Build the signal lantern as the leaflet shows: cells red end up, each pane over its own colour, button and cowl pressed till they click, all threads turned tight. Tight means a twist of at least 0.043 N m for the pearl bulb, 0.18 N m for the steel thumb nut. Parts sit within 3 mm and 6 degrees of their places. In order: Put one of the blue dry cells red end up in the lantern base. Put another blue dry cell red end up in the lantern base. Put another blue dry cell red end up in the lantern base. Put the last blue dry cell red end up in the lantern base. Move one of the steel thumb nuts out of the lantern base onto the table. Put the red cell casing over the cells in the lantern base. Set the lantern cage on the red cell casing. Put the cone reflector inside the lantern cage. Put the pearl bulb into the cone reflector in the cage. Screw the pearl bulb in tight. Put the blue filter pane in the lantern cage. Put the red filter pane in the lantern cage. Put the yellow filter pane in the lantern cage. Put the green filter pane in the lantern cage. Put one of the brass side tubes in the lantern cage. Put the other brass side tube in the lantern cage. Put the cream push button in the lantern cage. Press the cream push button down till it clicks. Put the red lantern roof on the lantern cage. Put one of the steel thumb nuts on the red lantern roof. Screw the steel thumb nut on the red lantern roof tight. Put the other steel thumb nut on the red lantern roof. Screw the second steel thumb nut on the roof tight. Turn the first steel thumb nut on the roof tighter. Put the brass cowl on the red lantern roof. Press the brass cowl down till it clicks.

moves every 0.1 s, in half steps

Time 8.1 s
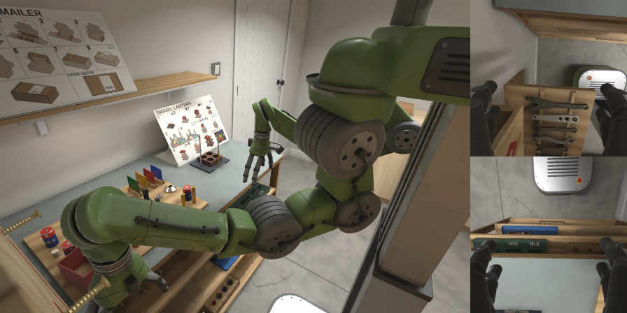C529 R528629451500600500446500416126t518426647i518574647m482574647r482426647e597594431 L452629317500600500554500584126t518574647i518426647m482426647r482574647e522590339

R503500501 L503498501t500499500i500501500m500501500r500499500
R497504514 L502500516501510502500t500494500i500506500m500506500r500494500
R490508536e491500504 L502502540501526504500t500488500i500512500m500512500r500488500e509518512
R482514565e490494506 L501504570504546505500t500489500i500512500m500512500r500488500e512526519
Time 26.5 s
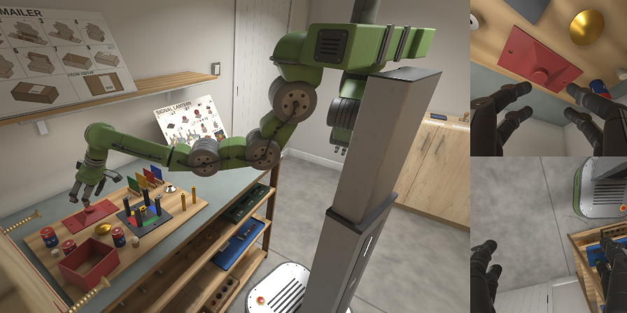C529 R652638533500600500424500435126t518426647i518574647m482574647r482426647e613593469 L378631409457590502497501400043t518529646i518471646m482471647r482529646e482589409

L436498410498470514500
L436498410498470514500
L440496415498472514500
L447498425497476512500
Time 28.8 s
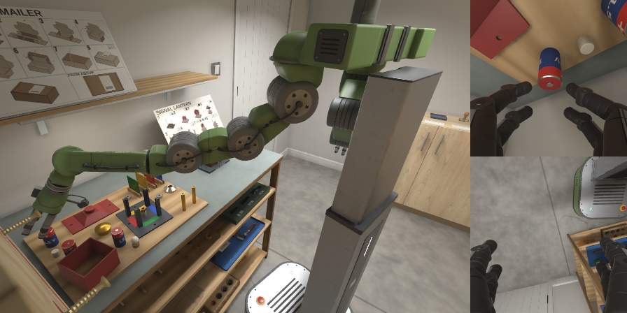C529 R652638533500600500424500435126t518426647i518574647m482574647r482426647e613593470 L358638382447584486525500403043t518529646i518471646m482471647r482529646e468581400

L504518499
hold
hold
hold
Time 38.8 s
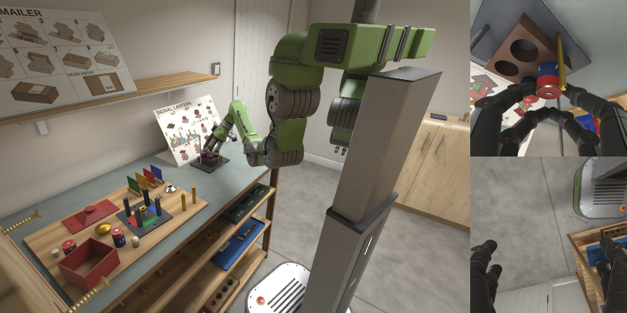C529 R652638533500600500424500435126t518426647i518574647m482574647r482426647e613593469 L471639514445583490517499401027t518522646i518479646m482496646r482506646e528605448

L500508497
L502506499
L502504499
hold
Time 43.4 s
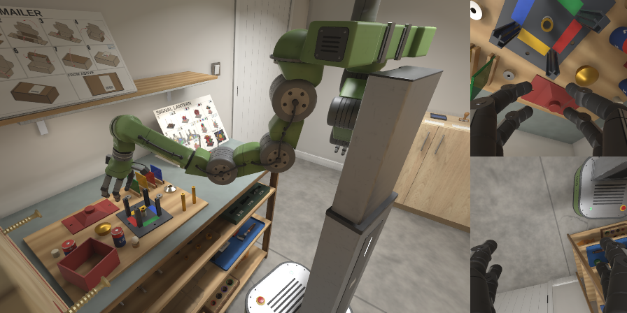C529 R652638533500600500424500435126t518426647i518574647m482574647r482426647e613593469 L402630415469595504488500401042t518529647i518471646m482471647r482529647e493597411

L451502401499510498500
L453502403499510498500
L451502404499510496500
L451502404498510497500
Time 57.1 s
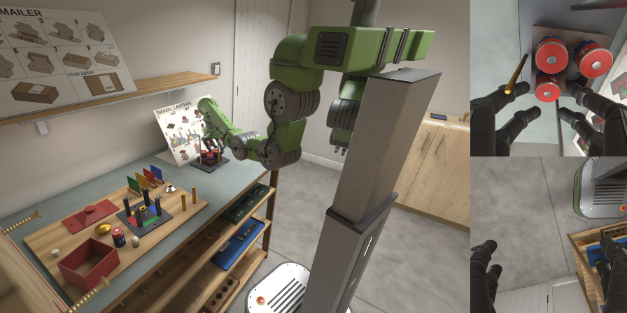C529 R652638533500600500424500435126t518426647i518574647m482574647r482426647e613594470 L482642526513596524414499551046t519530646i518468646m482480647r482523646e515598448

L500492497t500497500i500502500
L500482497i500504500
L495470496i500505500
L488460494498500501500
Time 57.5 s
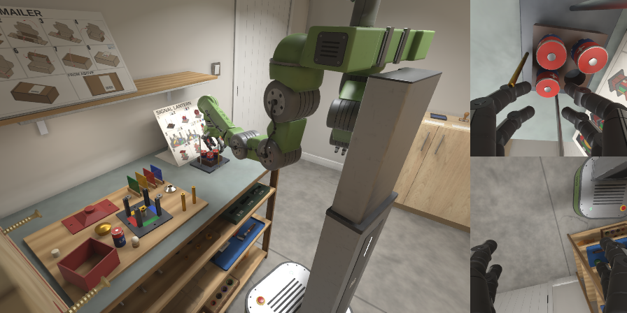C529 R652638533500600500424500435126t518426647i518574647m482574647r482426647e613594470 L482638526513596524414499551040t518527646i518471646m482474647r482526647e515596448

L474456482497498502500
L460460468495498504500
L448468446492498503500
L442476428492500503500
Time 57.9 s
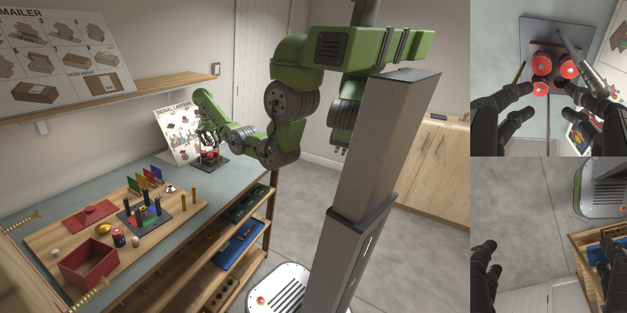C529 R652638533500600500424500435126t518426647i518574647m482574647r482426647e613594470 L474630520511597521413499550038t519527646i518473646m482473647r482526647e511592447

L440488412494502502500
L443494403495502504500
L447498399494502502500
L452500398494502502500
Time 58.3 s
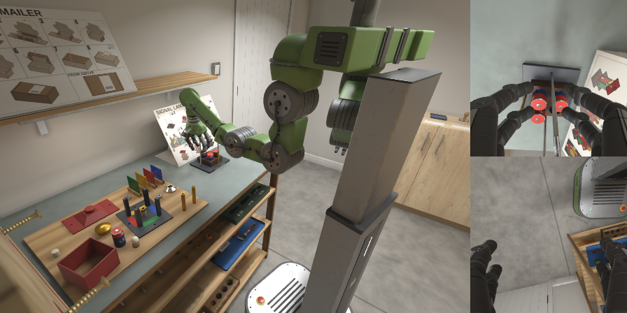C529 R652638533500600500424500435126t518426647i518574647m482574647r482426647e613594470 L462629501509598518414499551038t519527646i518473646m482473647r482526647e509590439

L453502397494502502500
L456502397495504504500
L458502396495504504500
L459504398494502502500
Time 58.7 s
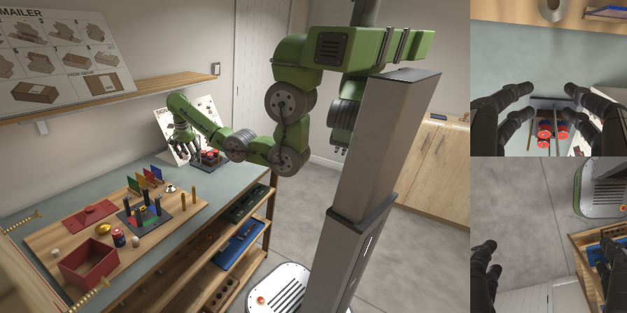C529 R652638533500600500424500435126t518426647i518574647m482574647r482426647e613594470 L452629480508599515415499553038t519527646i518473646m482473647r482526647e509589430

L461504397494502502500
L459502395494502502500
L459502395492502503500
L461500397494502505500
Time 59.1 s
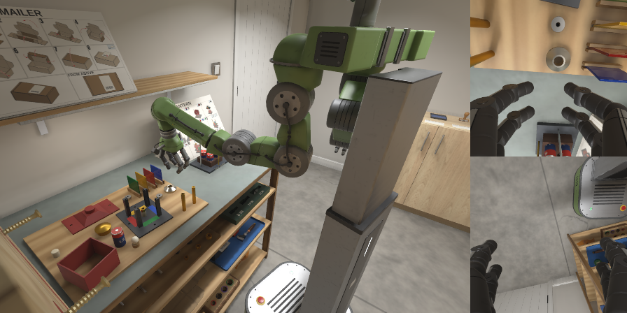C529 R652638533500600500424500435126t518426647i518574647m482574647r482426647e613594470 L443630459507599512416499554038t519527646i518473646m482473647r482526647e508587423

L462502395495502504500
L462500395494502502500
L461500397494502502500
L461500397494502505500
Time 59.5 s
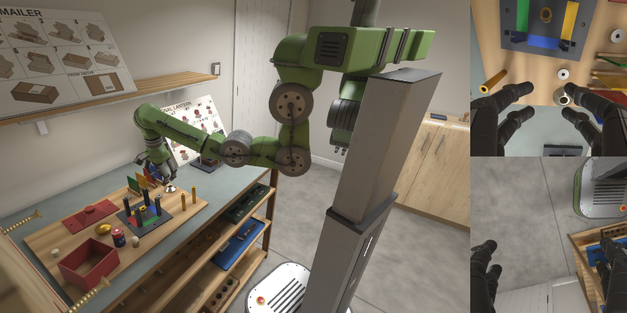C529 R652638533500600500424500435126t518426647i518574647m482574647r482426647e613594470 L435631438505600508416500555038t519527646i518473646m482473647r482526647e505585417

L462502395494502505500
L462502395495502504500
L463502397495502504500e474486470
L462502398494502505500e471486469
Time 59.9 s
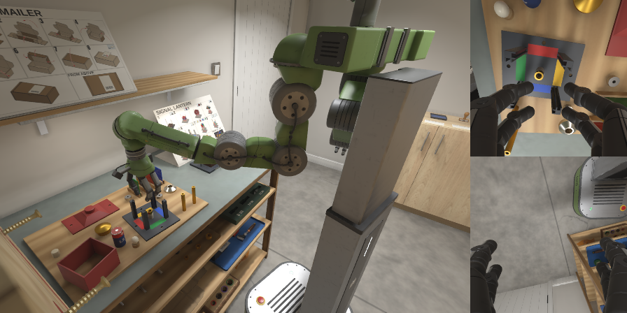C529 R652638533500600500424500435126t518426647i518574647m482574647r482426647e613594470 L426631416503600505417499556038t519527646i518473646m482473647r482526647e500583410

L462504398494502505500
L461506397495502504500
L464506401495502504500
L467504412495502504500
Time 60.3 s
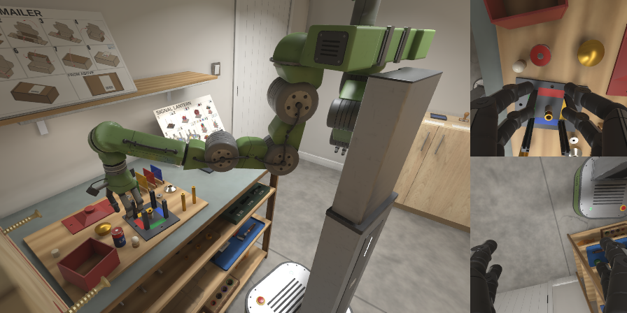C529 R652638533500600500424500435126t518426647i518574647m482574647r482426647e613594470 L418633395501600502418500557038t519527646i518473646m482473647r482526647e493581403

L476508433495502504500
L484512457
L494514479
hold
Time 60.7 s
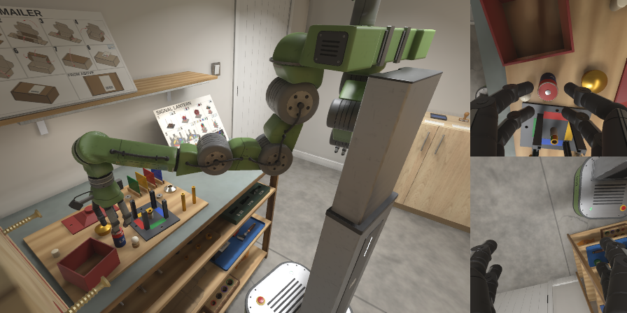C529 R652638533500600500424500435126t518426647i518574647m482574647r482426647e613594470 L414635385500600501419500558038t519527646i518473646m482473647r482526647e489581399

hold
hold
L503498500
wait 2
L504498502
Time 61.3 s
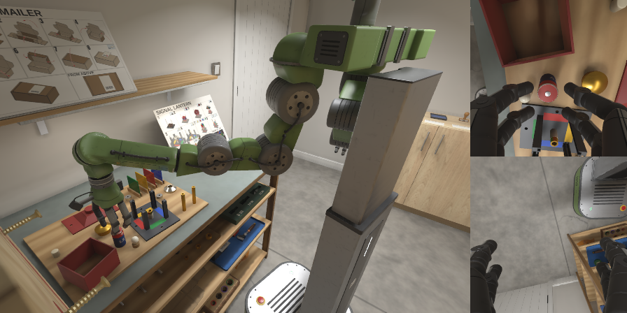C529 R652638533500600500424500435126t518426647i518574647m482574647r482426647e613594470 L414636385500600500419500558038t519527646i518473646m482473647r482526647e489581399

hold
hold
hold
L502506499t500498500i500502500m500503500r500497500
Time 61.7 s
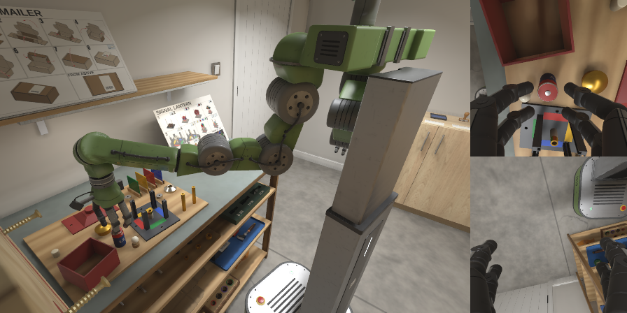C529 R652638533500600500424500435126t518426647i518574647m482574647r482426647e613594470 L414636385500600500419500558038t519527646i518473646m482473647r482526647e489581399

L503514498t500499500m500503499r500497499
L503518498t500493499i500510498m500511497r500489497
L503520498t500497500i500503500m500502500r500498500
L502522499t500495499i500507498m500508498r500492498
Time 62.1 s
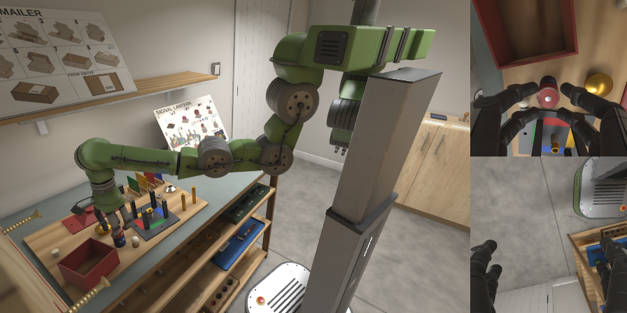C529 R652638533500600500424500435126t518426647i518574647m482574647r482426647e613594470 L414640385500600500419500558027t519522646i518479646m482480646r482520646e489583399

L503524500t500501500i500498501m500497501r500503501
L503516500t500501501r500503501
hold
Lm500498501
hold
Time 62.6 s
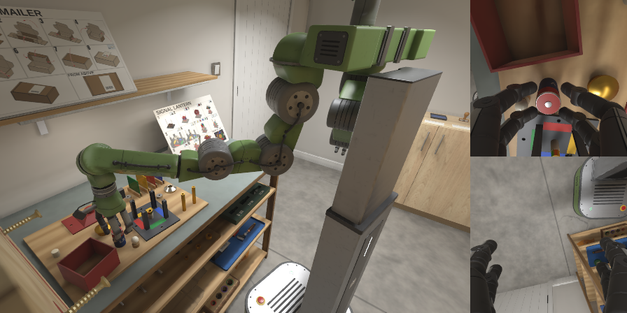C529 R652638533500600500424500435126t518426647i518574647m482574647r482426647e613594470 L414643385500600500419500558029t519523647i518477646m482477646r482522646e490585399

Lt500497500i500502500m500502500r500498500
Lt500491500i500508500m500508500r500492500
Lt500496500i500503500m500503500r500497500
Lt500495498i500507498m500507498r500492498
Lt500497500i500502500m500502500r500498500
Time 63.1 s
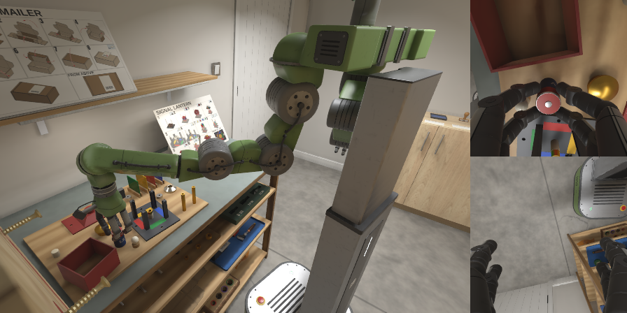C529 R652638533500600500424500435126t518426647i518574647m482574647r482426647e613594470 L414643385500600500419500558018t519517647i518482646m482483646r482517646e490585399

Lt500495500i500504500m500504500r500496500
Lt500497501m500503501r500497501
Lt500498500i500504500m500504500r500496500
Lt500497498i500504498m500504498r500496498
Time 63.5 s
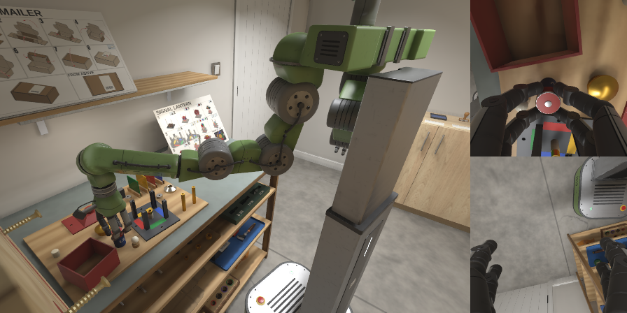C529 R652638533500600500424500435126t518426647i518574647m482574647r482426647e613594470 L414643385500600500419500558012t519513647i518485646m482485647r482514647e490585399

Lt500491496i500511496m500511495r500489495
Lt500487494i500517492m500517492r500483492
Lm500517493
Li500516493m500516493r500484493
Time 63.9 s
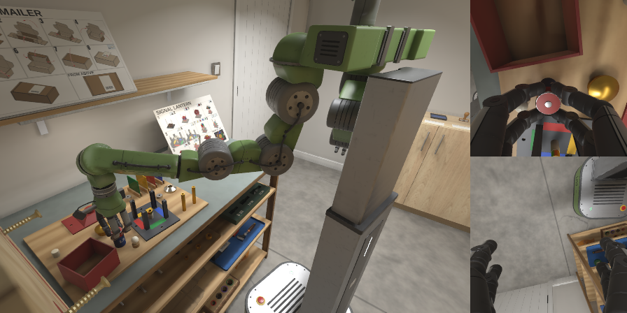C529 R652638533500600500424500435126t518426647i518574647m482574647r482426647e613594470 L414643385500600500419500558006t519510645i518488645m482488645r482511645e490585399

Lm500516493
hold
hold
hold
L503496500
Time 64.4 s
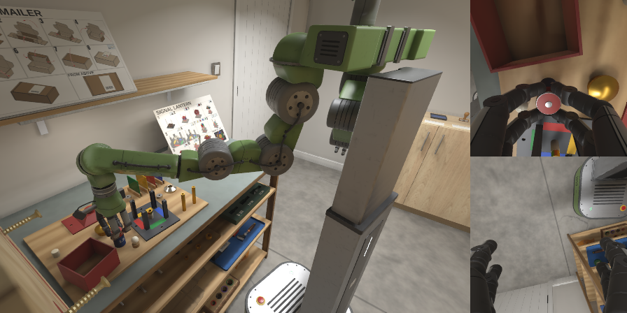C529 R652638533500600500424500435126t518426647i518574647m482574647r482426647e613594470 L414643385500600500419500558005t519510645i518489645m482488645r482511645e490585399

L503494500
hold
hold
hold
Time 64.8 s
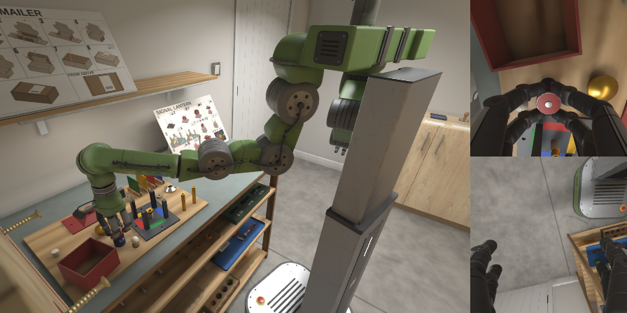C529 R652638533500600500424500435126t518426647i518574647m482574647r482426647e613594470 L414643385500600500419500558005t520509645i518489645m482488645r482511645e490585399

L503490500
L504480502
L510468507
L523460517
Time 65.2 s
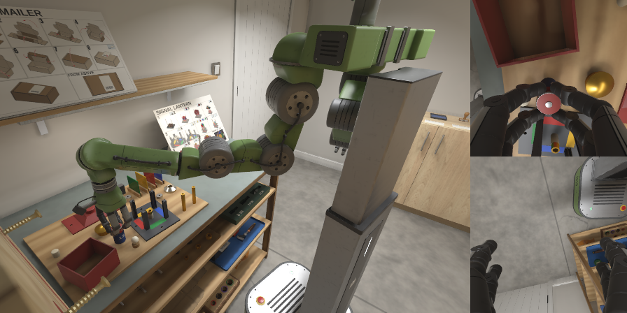C529 R652638533500600500424500435126t518426647i518574647m482574647r482426647e613594470 L415639386500600500419500558004t520509645i518489645m482488645r482511645e490584400

L544452534497502500500
L565450548
L579460560498502501500
L587474567t499491496i500513494m500514494r500485494e579518530
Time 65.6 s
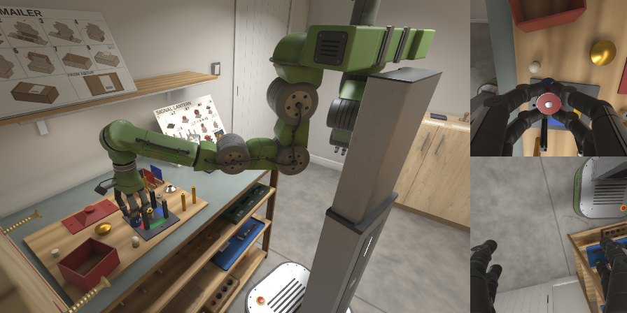C529 R652638533500600500424500435126t518426647i518574647m482574647r482426647e613594470 L428630396498600498419499559004t520509645i518489645m482489645r482511645e502583404

L585488578499502498500
L579496586499504498500
L568500594
L560508608502504496500
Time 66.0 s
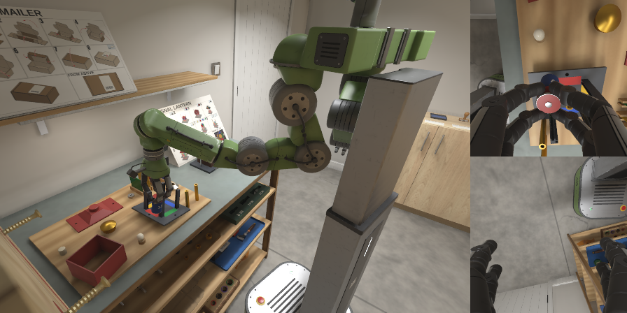C529 R652638532500600500424500435126t518426647i518574647m482574647r482426647e613594470 L442628411496600496420499560004t520507644i518488645m482489645r482511646e517588410

L549512619502506496500
L538508622500506497500
L534504623500506497500
L536504622499508498500t498494498i500514495m500512494r500487494
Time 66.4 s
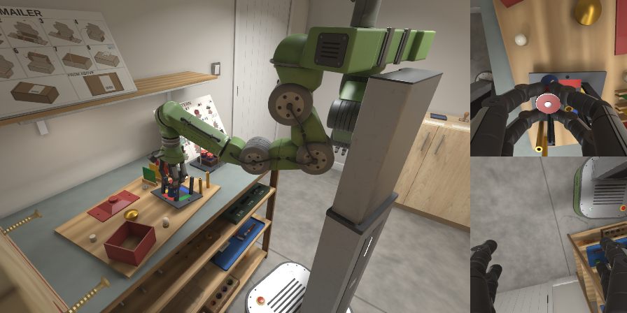C529 R652638533500600500424500435126t518426647i518574647m482574647r482426647e613594470 L449629434496600495423500564004t520507644i518488645m482489645r482511645e521590415

L539500619500508500500
L545498617500508500500
L546498616503504498500t498494497i500513495r500488494
L549496616507500492500t498495498i500512495m500511495r500489495
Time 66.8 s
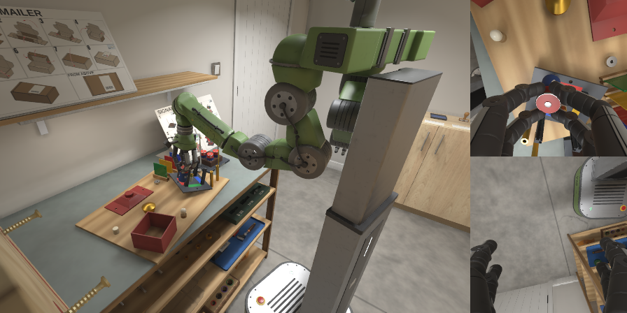C529 R652638533500600500424500435126t518426647i518574647m482574647r482426647e613594470 L455627457494600494425499567004t520508644i518488645m482489646r482511645e521590421

L548494615511494489500
L551490615516488485500t498494497i500513494m500512494r500488494
L557492617518486481500t497491496i500516493m500516492r500485493
L558494622515486483500i500517493
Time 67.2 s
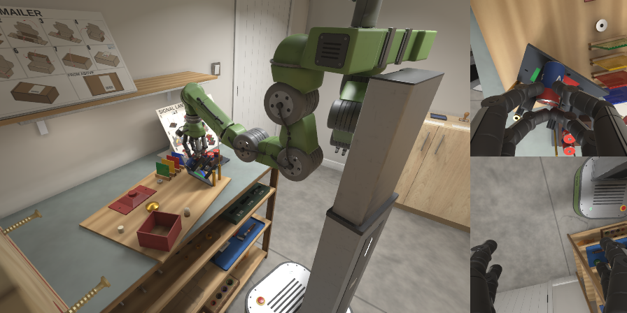C529 R652638532500600500424500435126t518426647i518574647m482574647r482426647e613594470 L464622478501600502421499561000t520507644i518493643m482496641r482507644e518587429

L551482615508488491500t497489496i500515494m500505498r500488494
L541458605503488498500t499493498i500509497m500507498r500488495
L538450595500490500500
L529456571500494500500t500506503i500494504m500492505r500505503
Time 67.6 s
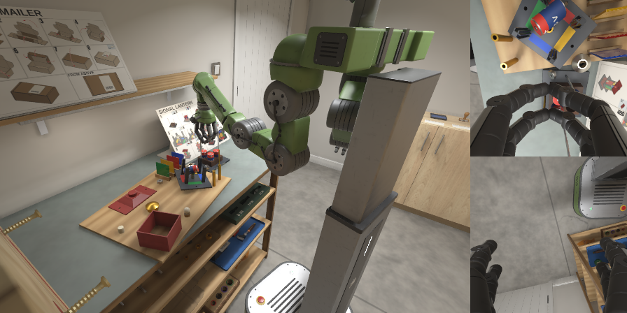C529 R652638533500600500424500435126t518426647i518574647m482574647r482426647e613594470 L473615500502600503416500555000t518506644i518494643m482496642r482507645e516582440

L515476536m500493504r500505502
hold
hold
L502500499500500500500
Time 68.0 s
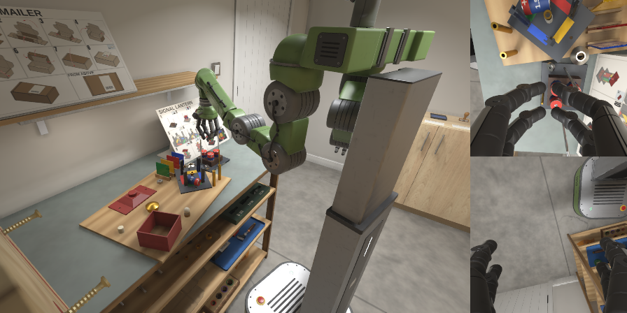C529 R652638533500600500424500435126t518426647i518574647m482574647r482426647e613594470 L474613503502600503416500554007t518511647i518489647m482489646r482512646e515579443

L501504494t500504500i500496500m500495500r500504500
L497516482502500499500t500510500i500490500m500490500r500509500
L490534465505500496500t500510500i500490500m500489500r500510500
L481546449508500497500i500492500e505538461
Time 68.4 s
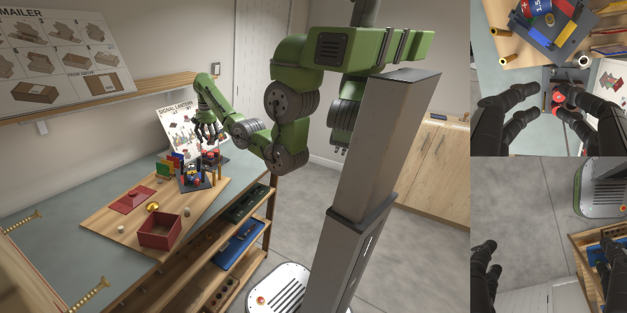C529 R652638533500600500424500435126t518426647i518574647m482574647r482426647e613594470 L472618498504600505416501554025t518521647i518480647m482480646r482520646e515583441

L471552436506500498500t500503500
L461546429
L455538429r500501500
L461522434496500501500
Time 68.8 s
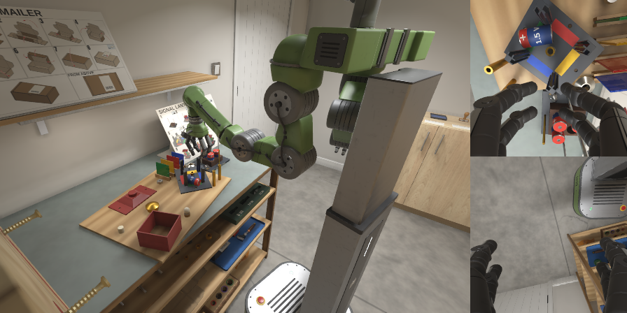C529 R652638533500600500424500435126t518426647i518574647m482574647r482426647e613594470 L464627485505600507416500554029t518522647i518478647m482477646r482522646e516589432

L472510441492500503500
L482502453494500505500
L489500466495500504500
L494498482
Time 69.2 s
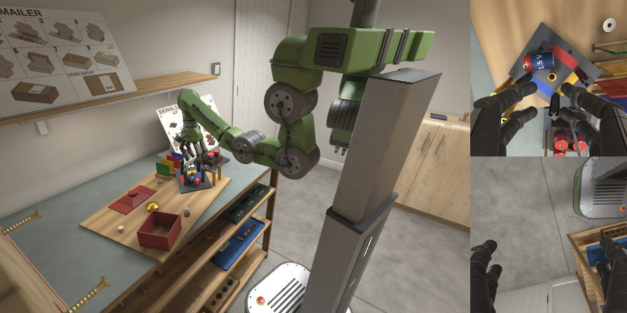C529 R652638533500600500424500435126t518426647i518574647m482574647r482426647e613594470 L460628476503600503416500554029t518522647i518478647m482477646r482522646e516589429

hold
hold
hold
hold
hold
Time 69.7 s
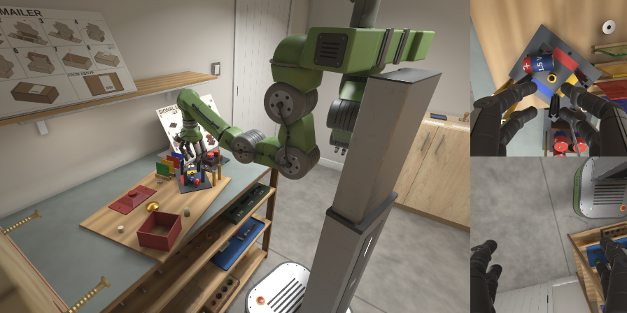C529 R652638533500600500424500435126t518426647i518574647m482574647r482426647e613594470 L460628476503600503416501554029t518522647i518478647m482477646r482522646e516589429

L502500496
hold
hold
hold
